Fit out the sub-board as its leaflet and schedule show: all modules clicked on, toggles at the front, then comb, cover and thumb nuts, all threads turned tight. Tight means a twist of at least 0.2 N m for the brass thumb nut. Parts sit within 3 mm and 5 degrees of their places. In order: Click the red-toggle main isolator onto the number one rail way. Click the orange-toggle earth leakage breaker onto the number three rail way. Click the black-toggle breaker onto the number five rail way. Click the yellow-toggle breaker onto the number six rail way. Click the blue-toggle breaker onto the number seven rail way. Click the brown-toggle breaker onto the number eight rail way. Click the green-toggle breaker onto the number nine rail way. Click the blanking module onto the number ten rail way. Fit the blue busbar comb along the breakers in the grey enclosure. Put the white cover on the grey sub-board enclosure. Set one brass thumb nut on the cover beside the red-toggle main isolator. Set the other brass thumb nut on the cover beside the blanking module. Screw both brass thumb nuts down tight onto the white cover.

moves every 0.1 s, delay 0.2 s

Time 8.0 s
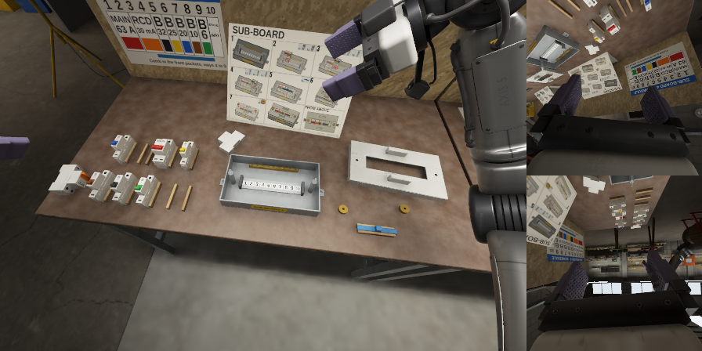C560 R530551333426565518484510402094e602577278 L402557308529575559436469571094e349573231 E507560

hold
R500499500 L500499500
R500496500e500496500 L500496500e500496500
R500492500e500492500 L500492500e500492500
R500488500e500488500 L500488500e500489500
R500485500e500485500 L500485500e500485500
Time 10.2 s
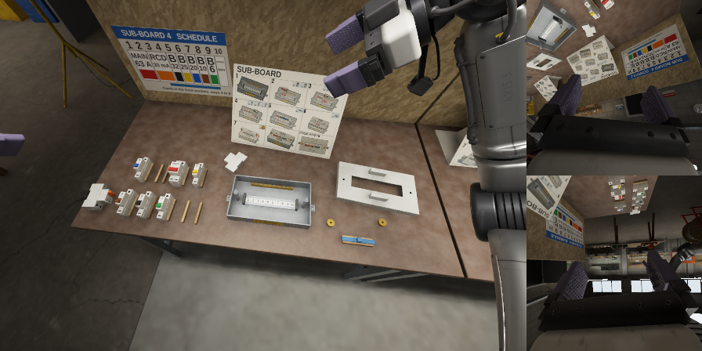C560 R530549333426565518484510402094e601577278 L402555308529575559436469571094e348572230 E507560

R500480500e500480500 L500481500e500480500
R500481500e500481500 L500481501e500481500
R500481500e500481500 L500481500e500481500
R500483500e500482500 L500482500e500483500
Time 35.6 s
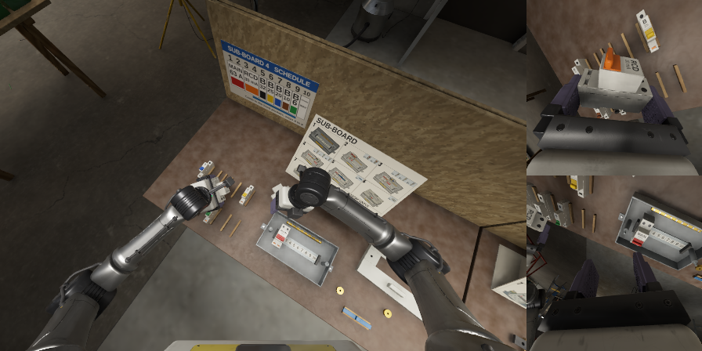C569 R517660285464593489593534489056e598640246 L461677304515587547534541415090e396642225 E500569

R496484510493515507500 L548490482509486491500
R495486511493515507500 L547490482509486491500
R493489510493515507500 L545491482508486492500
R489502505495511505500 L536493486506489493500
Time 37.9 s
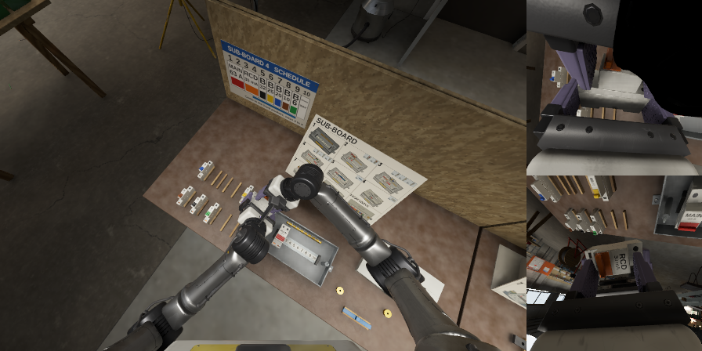C569 R503663291442581490572545446056e587647240 L499670290510569571572544447090e433657205 E500569

R500500500501500500474
hold
hold
hold
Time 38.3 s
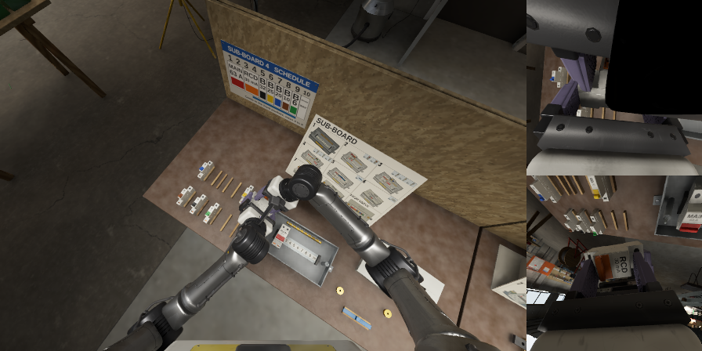C569 R503664291442581491572545447056e587647240 L499670290510569571572544447090e434657205 E500569

hold
hold
hold
hold
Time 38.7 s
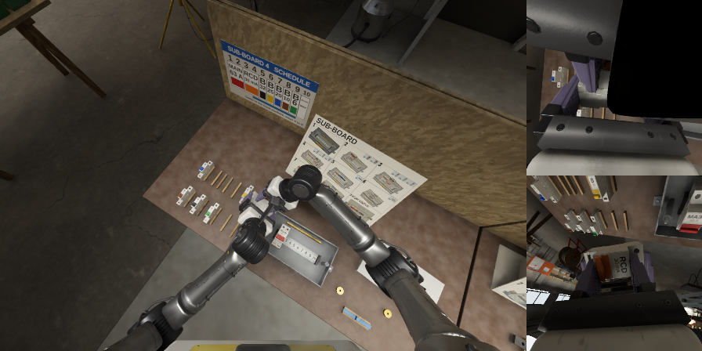C569 R503664291442581491572545447045e587647240 L499670290510569571572544447090e434657205 E500569

L500500500500500500510
hold
hold
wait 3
R501502503 L499496496
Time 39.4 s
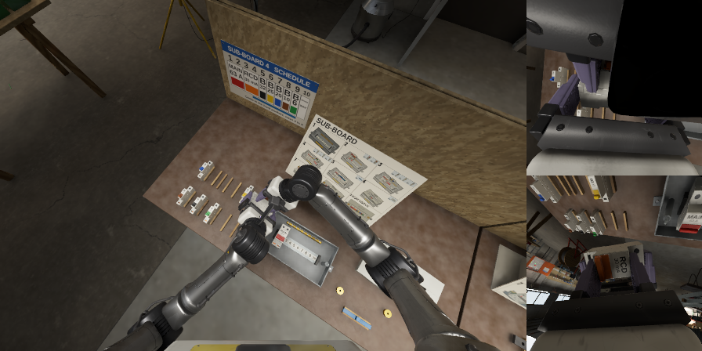C569 R503664291443581491572545447045e587647240 L499670290510569571572544447094e434657205 E500569

R501507508 L498488488
R502511511500499500500 L497482481500499500500
R504512510501497499500 L495480477
R507510503503493497500 L487486478498497498500
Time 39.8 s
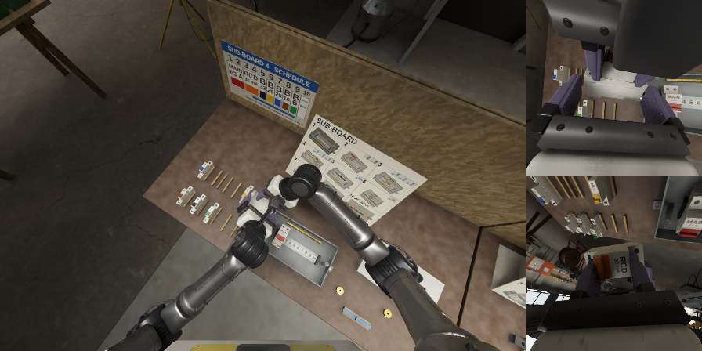C569 R503666293443581491572545447045e586647240 L498666286510569571572544447094e433657204 E500569

R509508494505489494500 L473498480494493495500
R510506487506486493500 L461508483492489493500
R510505486507484493500 L456514485491487492500
R512505487507484493500 L454516486490487492500
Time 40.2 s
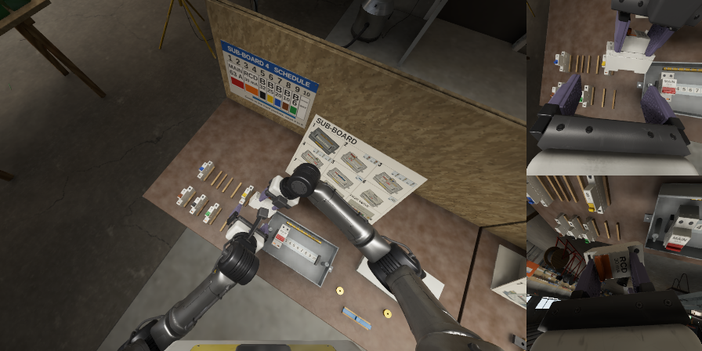C569 R506671293449585489581542459045e588646242 L490662277509573568578537450094e430656195 E500569

R511504487507484493500 L453517487490487492500
R511505486507484494500 L454517487490486492500e471486479
R510505486508484495500 L454517486490486492500
R511505487508485495500 L454517487490487493500
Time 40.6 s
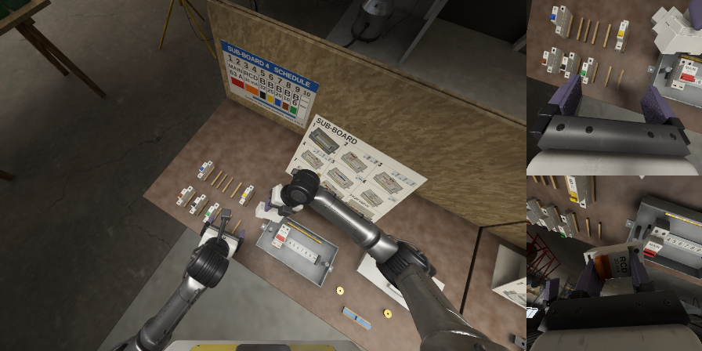C569 R511673287462591487592536484045e593643243 L470670271506581558590520462094e418651184 E500569

R510504488508485495500 L455517487490487493500
R511504488509484496500 L460515488491488493500
R510504488509484496500 L469511490493491494500
R510505487509485497500 L482507494496494497500
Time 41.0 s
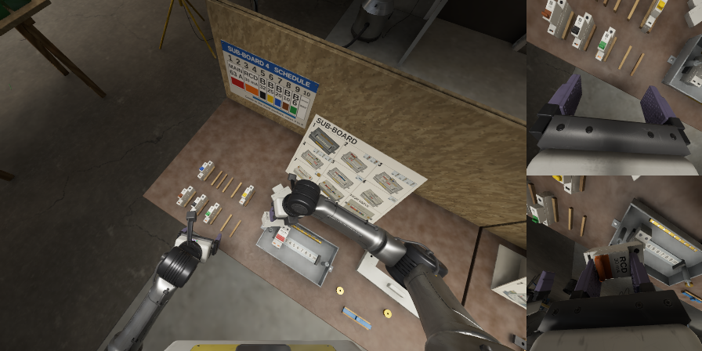C569 R516675281471595491595530510045e598641243 L450677265505588546598505480094e407645176 E500569

R510504488509485498500 L492503498
R511504487509484498500
R510504488510484498500 L500500501500500500500
R509504488510484499500
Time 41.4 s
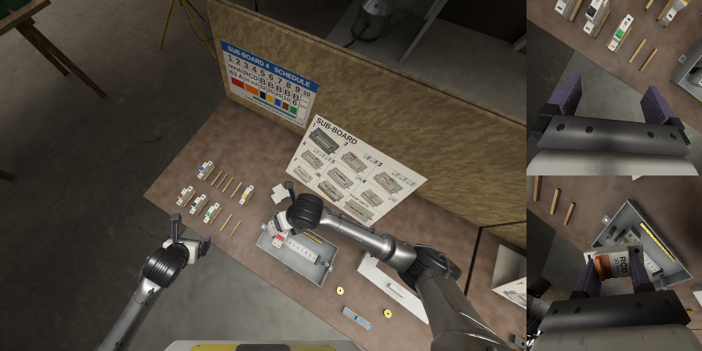C569 R521678275477597500589521539045e605638241 L444679263506590542599500487094e402641172 E500569

R510505488510485500500
R510505487509485500500 L501500500
R508504487509484501500
R508503488510484502500
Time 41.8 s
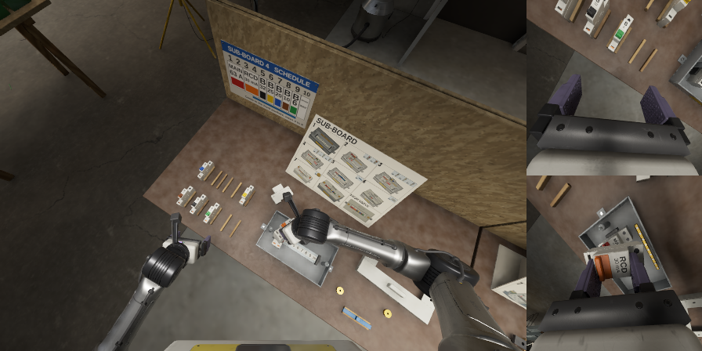C569 R524680270477597508580514559045e610636238 L443679263506590542599500487094e402641172 E500569

R509503488510485502500
R509504488509485501500
R507503489509486501500
R505502491507490502500
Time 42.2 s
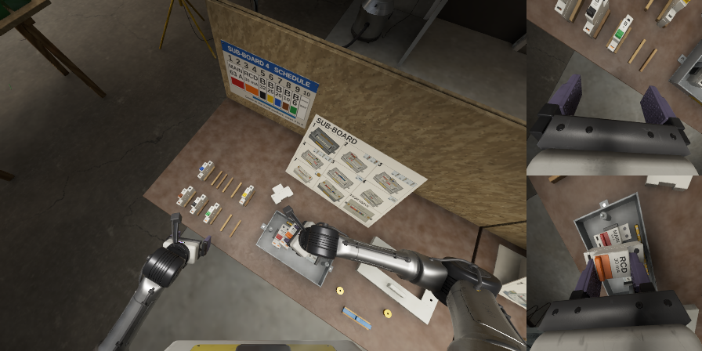C569 R528682265472595516563505577045e618633233 L444679263506590542599500486094e402641172 E500569

R503501495503495501500
hold
R500499501
hold
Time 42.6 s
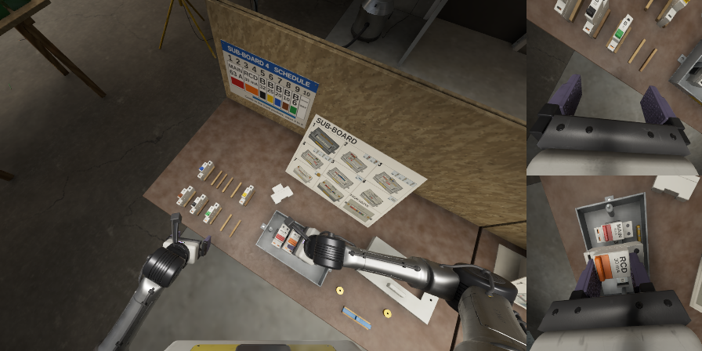C569 R530683262469593520553500585045e622630230 L444679263506590542599500486094e402641172 E500569

hold
hold
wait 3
R499512501
R499524501499500501500
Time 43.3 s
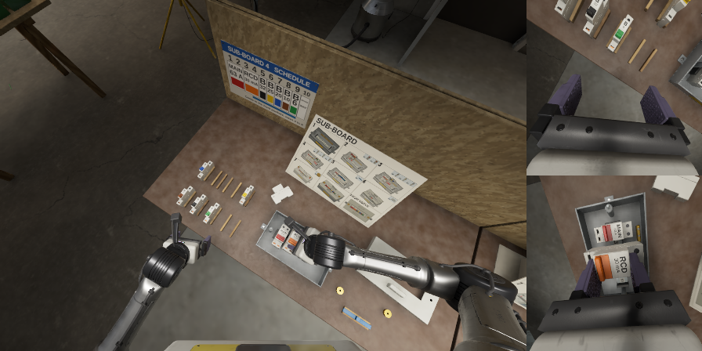C569 R530683262469593520553500585045e622630230 L444679263506590542599500487094e402641172 E500569

R498530500
R499529501e493506500
R499527501
R499524501
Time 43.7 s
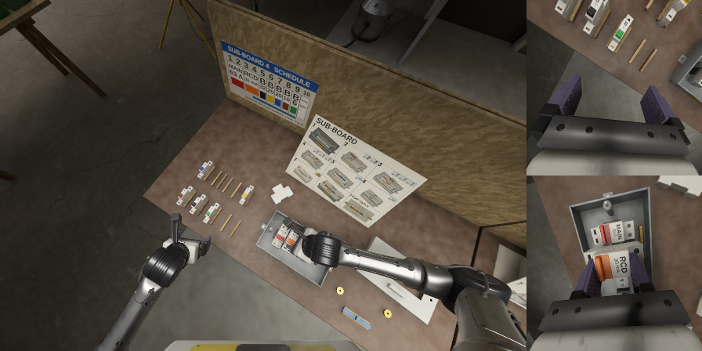C569 R529691262468593519553501585045e620632229 L444679263506590542599500487094e402641172 E500569

R499520500
R499516500
R500511501
R499507500
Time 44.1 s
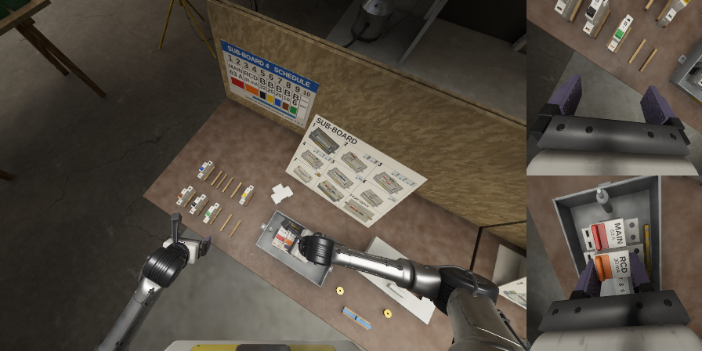C569 R529702263468593519553501585045e617635229 L444679263506590542599500487094e402641172 E500569

R499506500
R499507501
R499508501
R499509501
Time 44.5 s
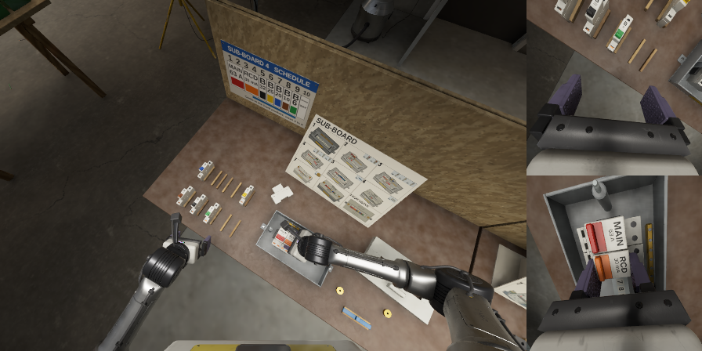C569 R529706263468593519553501585045e616636228 L444679263506590542599500487094e402641172 E500569

hold
R499507501
R500502501 L499499500
R501497500
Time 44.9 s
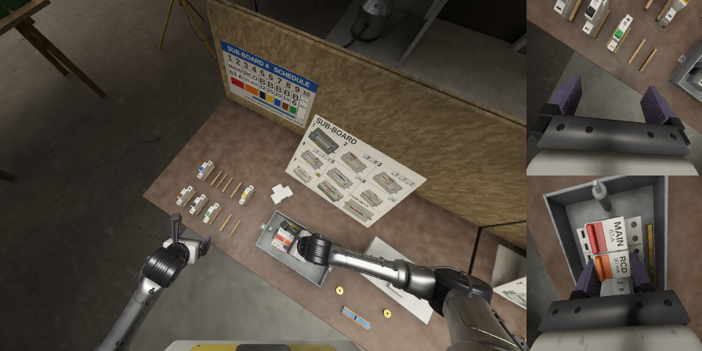C569 R529706263468593519553501585045e616636228 L444679263506590542599500487094e402641172 E500569

R501496500
hold
hold
hold
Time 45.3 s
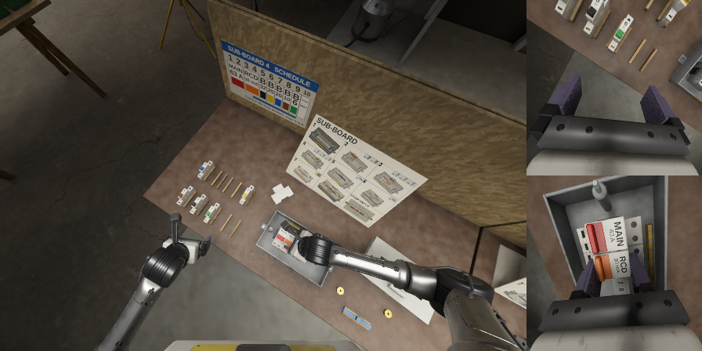C569 R529706263468593519553501585045e616636228 L444679263506590542599500487094e402641172 E500569

R501498500500500499511
R500499500
hold
R500500500
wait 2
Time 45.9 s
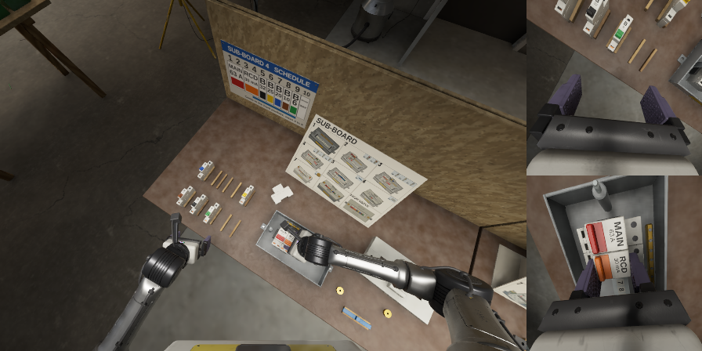C569 R528706263468593519553500585053e616636228 L444679263506590542599500487094e402641172 E500569

hold
hold
R500491500
R500481500
R501472501
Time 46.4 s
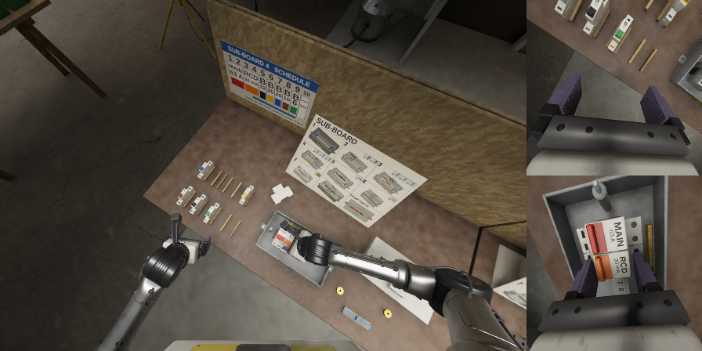C569 R529706262469593519553500585056e616636228 L444679263506590542599500487094e402641172 E500569

R501468500
R500472500
R500481500
R500491500
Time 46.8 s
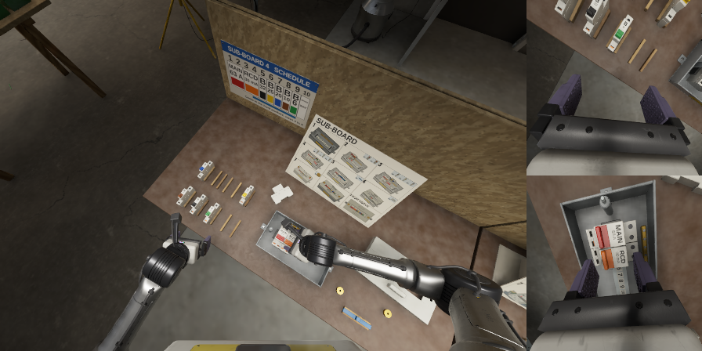C569 R529693263469593519553500585056e619633229 L444679263506590542599500486094e402641172 E500569

R500497500
hold
hold
B499500503
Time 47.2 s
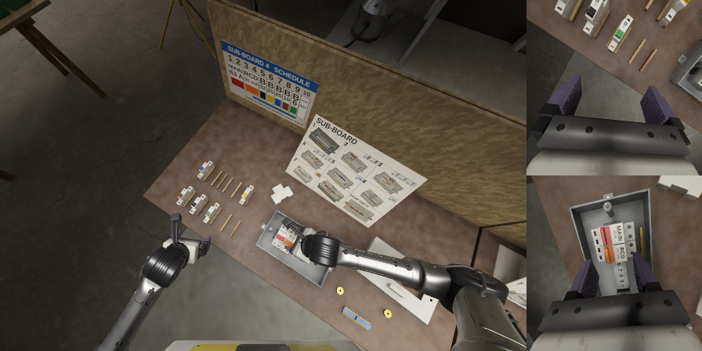C569 R529690262469593519553500585056e620632230 L444679263506590542599500487094e402641172 E500569

B498501514
B498502529
B497502543
B495503555
B495504564
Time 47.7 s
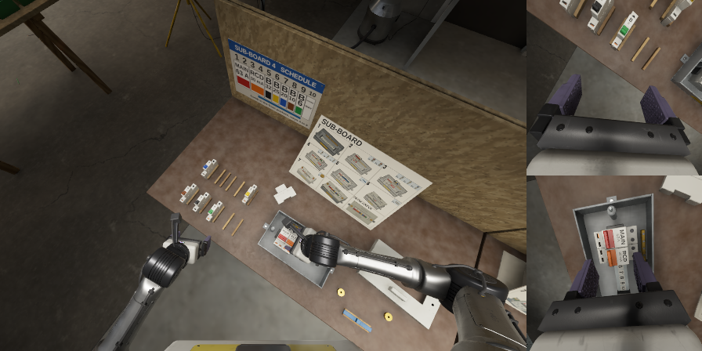C569 R529690263469593519553500585056e619632232 L444679263506590542599500487094e402641170 E500569

B495504570
B495504572
B495505571
B495505567
